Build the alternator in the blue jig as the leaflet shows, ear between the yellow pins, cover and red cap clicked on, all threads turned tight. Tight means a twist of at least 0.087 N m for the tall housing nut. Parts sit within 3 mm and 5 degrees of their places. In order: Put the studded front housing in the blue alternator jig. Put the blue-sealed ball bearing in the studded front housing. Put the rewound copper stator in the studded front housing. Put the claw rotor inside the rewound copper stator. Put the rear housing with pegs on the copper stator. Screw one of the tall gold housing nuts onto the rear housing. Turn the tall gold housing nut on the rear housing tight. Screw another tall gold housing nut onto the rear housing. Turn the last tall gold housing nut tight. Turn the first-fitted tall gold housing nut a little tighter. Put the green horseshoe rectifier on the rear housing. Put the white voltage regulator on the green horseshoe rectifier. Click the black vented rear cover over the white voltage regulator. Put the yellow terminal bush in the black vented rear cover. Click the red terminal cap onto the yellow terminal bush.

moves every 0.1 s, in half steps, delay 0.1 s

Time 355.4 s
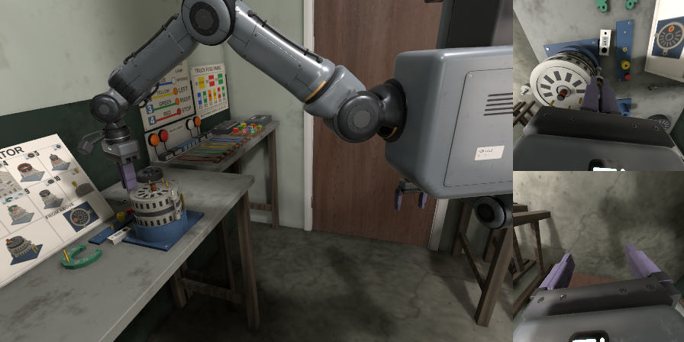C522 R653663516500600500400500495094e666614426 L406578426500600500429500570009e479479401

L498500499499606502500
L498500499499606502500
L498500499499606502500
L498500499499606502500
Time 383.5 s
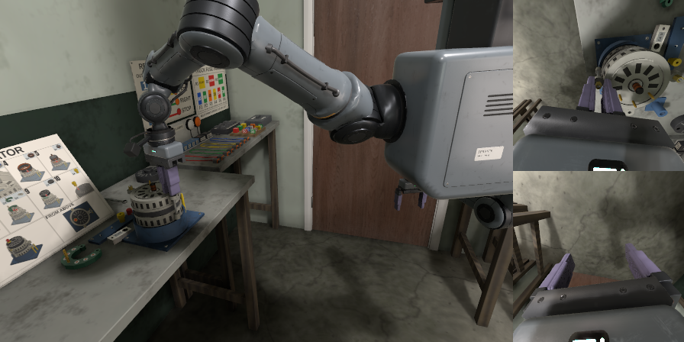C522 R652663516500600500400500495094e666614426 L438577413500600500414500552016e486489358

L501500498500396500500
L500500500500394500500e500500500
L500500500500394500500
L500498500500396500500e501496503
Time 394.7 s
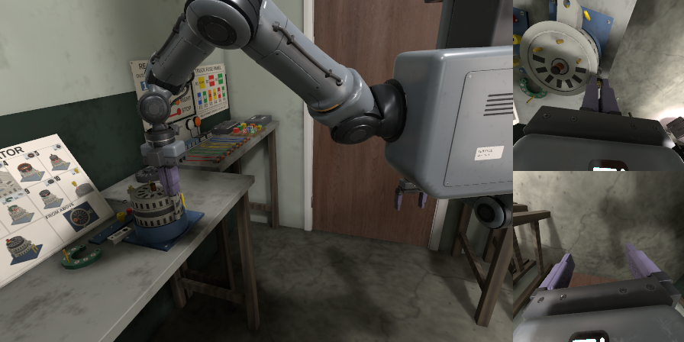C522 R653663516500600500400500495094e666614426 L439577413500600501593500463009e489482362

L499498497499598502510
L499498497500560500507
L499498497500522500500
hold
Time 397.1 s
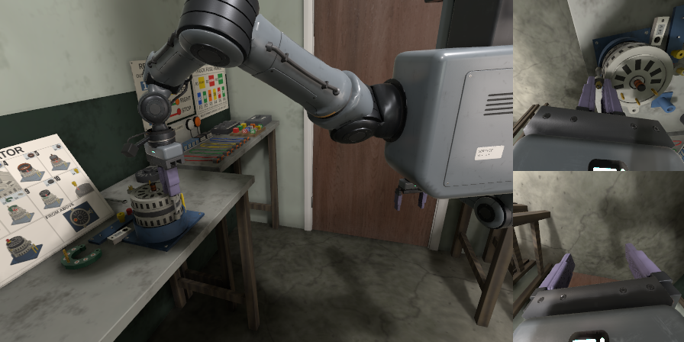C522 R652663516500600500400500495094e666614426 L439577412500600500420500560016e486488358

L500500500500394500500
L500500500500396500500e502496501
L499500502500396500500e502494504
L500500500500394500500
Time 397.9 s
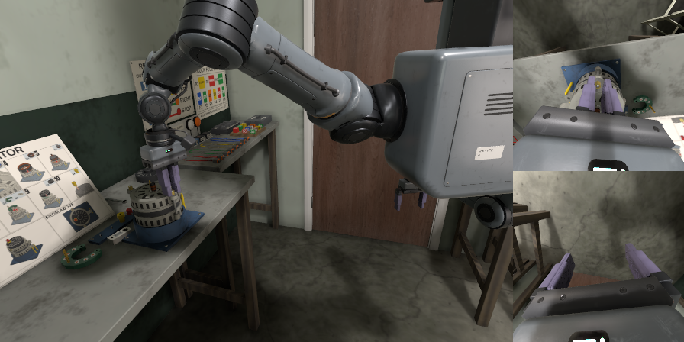C522 R652663516500600500400500495094e666614426 L439578413500600500443500418016e485489358

L500500500500478500500
hold
hold
L500500500500502500484
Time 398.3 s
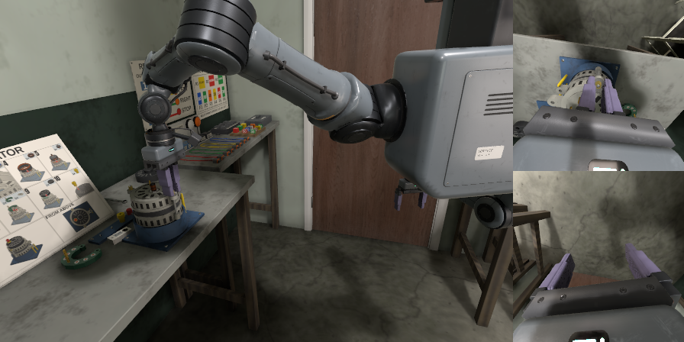C522 R652663516500600500400500495094e666614426 L439578413500600500459500409016e485491357

hold
hold
hold
hold
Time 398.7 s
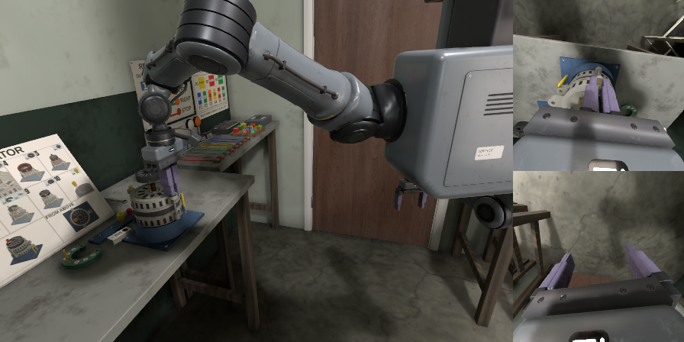C522 R652663516500600500400500495094e666614426 L439578413500600500458500409009e485491357

hold
L498500499500506500500
L498500499500542500500e507484507
L498500499500582500500
L498500499500600500500
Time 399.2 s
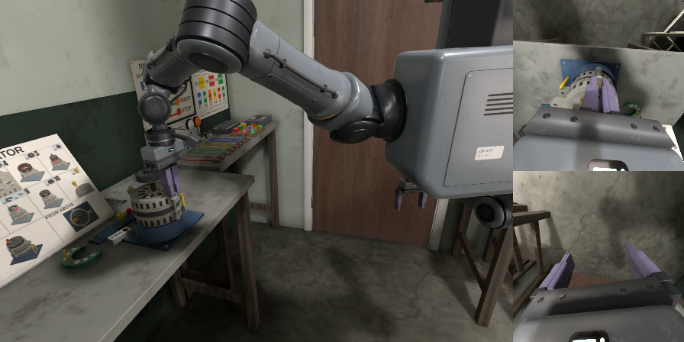C522 R653663516500600500400500495094e666614426 L439578413500600500446500416009e485490358

L498500499500604500500
L498500499500604500500
L498500499500602500500
L499500497500602500500
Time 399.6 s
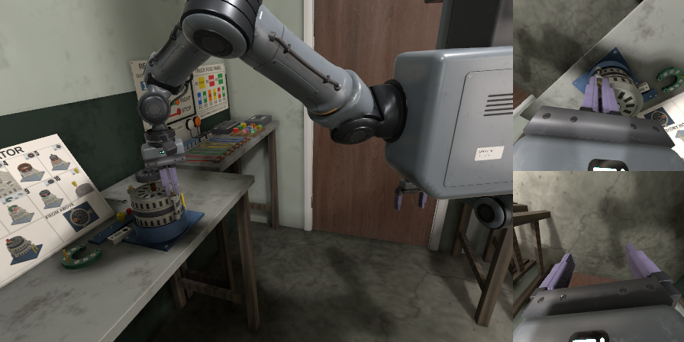C522 R653663516500600500400500495094e666614426 L439578413501600500403501478009e487484361

L499500497500604500500e505492503
L499500497500604500500
L501500498500602500500e498504496
L501500498500602500500
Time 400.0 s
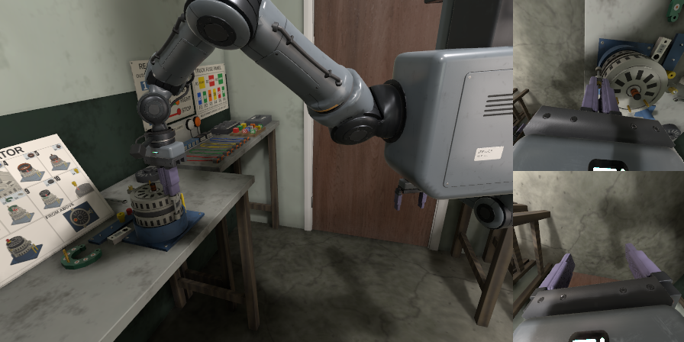C522 R653663516500600500400500495094e666615426 L439578413501600500415500553009e489481363

L501500498500602500500e499502497
L499500497500602500500e500504496
L499500497500602500500e502498501
L499498497500602500500e501500498
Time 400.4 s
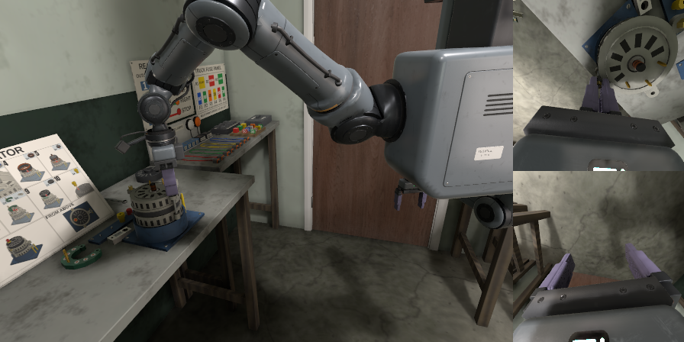C522 R652663516500600500400500495094e666614426 L438578413500600500478500598009e488482362

L501498498500602500500
L501498498500602500500e499502497
L499498497500602500500
L499498497500604500500e501500498
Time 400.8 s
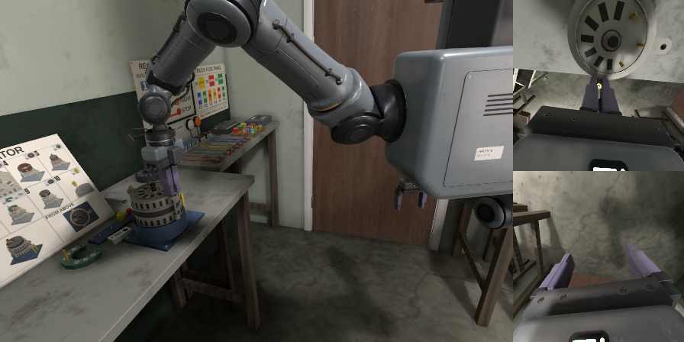C522 R652663516500600500400500495094e666614426 L438578413500600500553500585009e488482362

L499498497500602500500e499504497
L499498497500602500500e502498501
L499498497500602500500e501500498
L499498497500602500500
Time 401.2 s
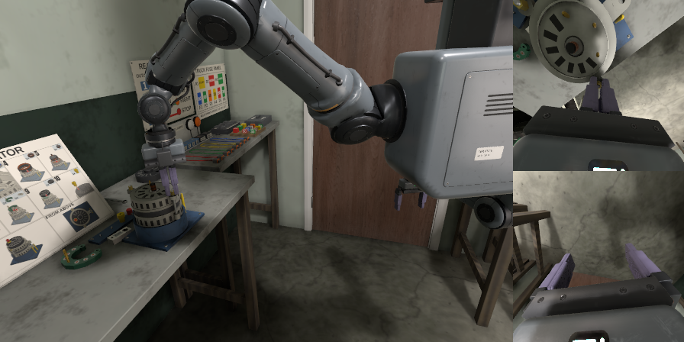C522 R653663516500600500400500495094e666614426 L439578413500600500598500522009e489481362

L499498497500602500500e501500498
L499498497499602502500e499502497
L499498497499596502510
L499498497500560500507
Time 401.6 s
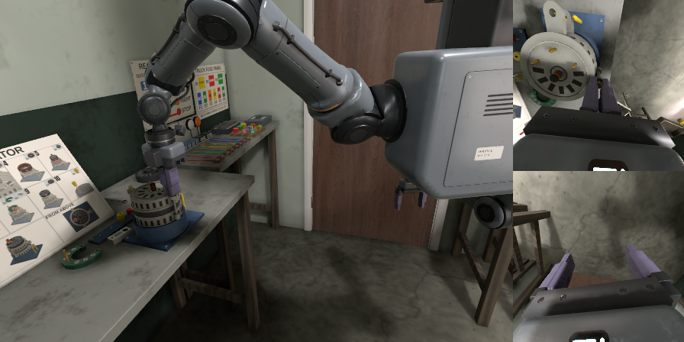C522 R653663516500600500400500495094e666614426 L439578413500600501585500447009e489481362

hold
hold
hold
hold
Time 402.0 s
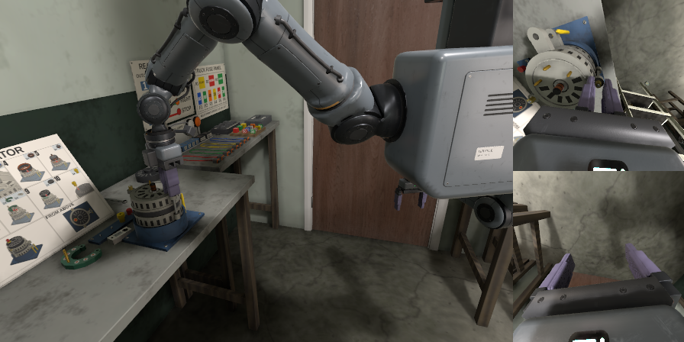C522 R652663516500600500400500495094e666614426 L438578413500600501568500426019e490480363

L501500503500492500500
L501500503500456500500
L500500500500416500500
L500502500500398500500
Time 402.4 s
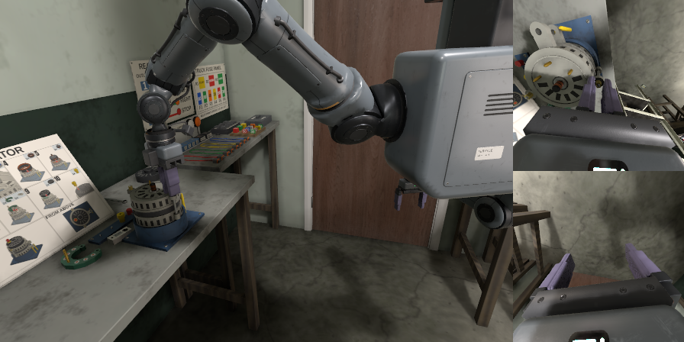C522 R652663516500600500400500495094e666614426 L439577413500600500578500437016e489480363

L500502500500396500500
L500500500500396500500e488528485
L500500500498394499500
L500500500498394499500
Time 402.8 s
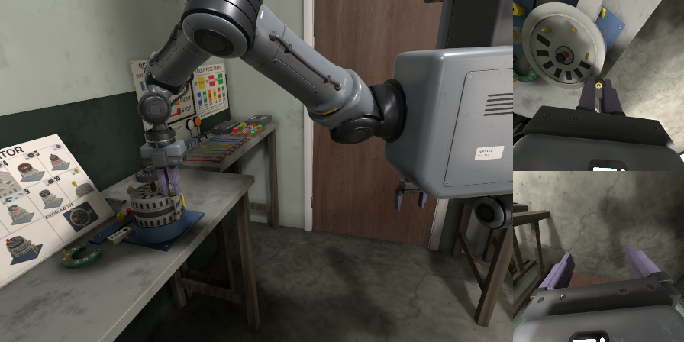C522 R652663516500600500400500495094e666614426 L438578413500600501599500511016e487486359

L500500500500396500500e496510495
L500500500500396500500e501502498
L500500500500396500500
L500500500500394500500e500498500
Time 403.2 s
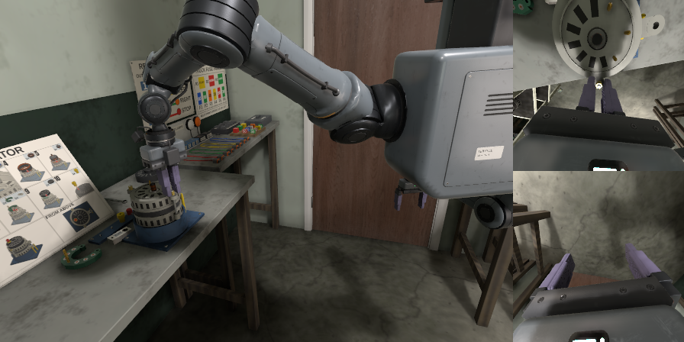C522 R652663516500600500400500495094e666614426 L438578413500600500561500579016e486489358

L500500500500394500500
L500500500500396500500e501496503
L500500500500396500500e501494505
L501500498498396499500
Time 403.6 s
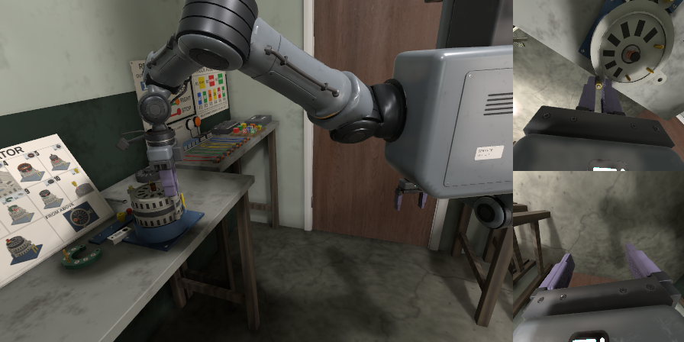C522 R652663516500600500400500495094e666614426 L438578413500600500485500599016e486489358

L500500500500394500500e499500502
L499500502500394500500
L500500500500396500500e501496503
L502500501500396500500e502494504
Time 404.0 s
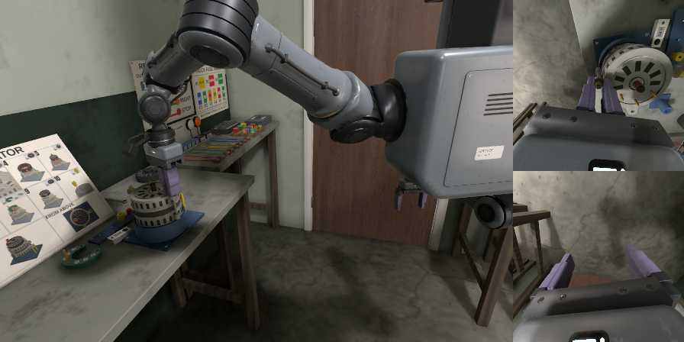C522 R652663516500600500400500495094e666614426 L438578413500600500418500557016e485489358

L501500498500394500500
L500500500500394500500e502500501
L500500500500396500500
L500498500500396500500e498504499
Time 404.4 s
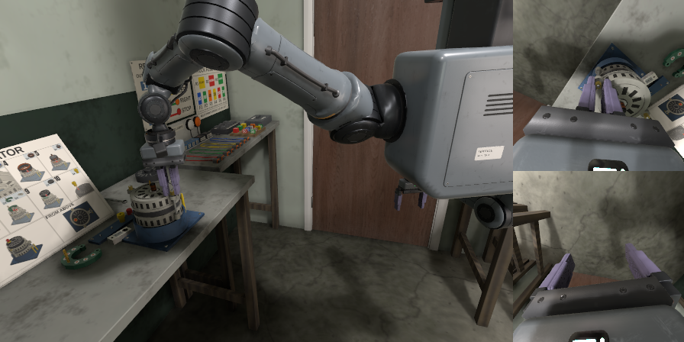C522 R652663515500600500400500495094e666614426 L438578413500600500402500481016e486489358

L499500502500396500500e501494503
L500500500500394500500
L500500500501402498500e498506496
L500500500501440498500
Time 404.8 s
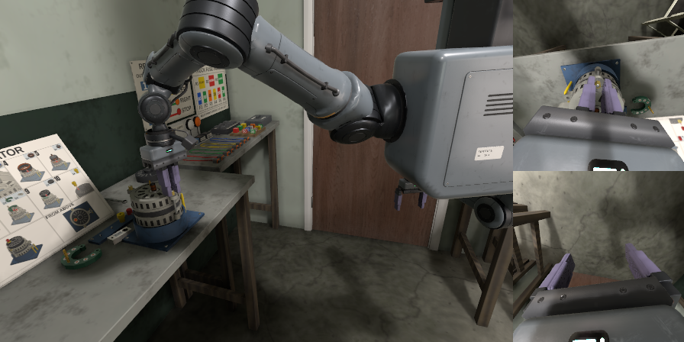C522 R652663516500600500400500495094e666614426 L438578413500600500446500416016e485489358

L500500500500480500500
L500500500
L500500500500500500500
L500500500500500500484
hold
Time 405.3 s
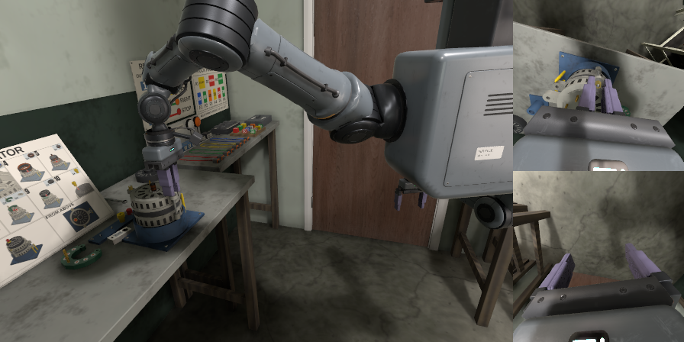C522 R652663516500600500400500495094e666614426 L438578413500600500470501405016e485490358

hold
hold
hold
hold
L501500498500508500500
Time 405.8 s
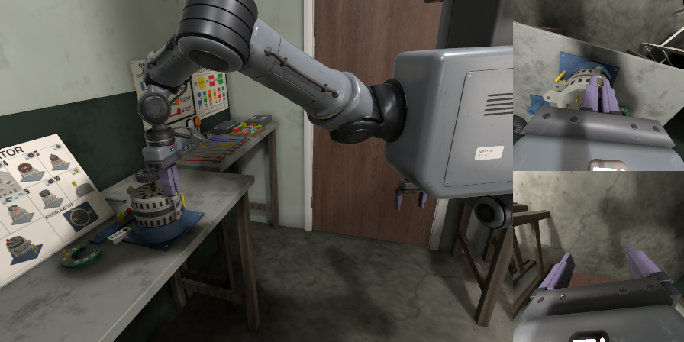C522 R652663516500600500400500495094e666614426 L438578413500600501470501405009e485490358

L501500498500544500500
L501500498500584500500
L501500498500604500500e510470518
L501500498500606500500
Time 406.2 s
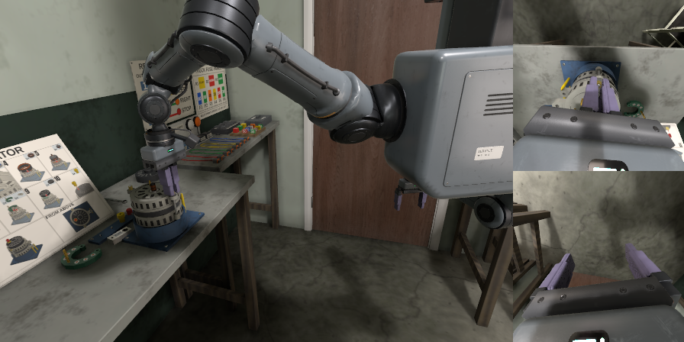C522 R652663516500600500400500495094e666614426 L438578413500600501441501420009e486488359

L499500497499606502500
L499500497499606502500
L499500497499606502500e501494505
L499500497499606502500
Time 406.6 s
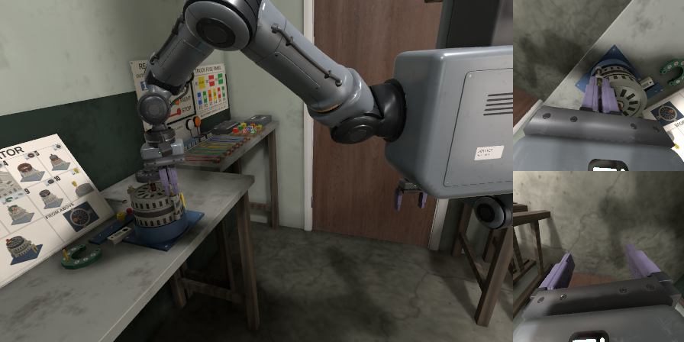C522 R652663516500600500400500495094e666614426 L439578413500600501401500489009e488482362

L499500497500606500500e499502502
L499500497500606500500e499502502
L499500497499606502500e498506496
L499500497499606502500
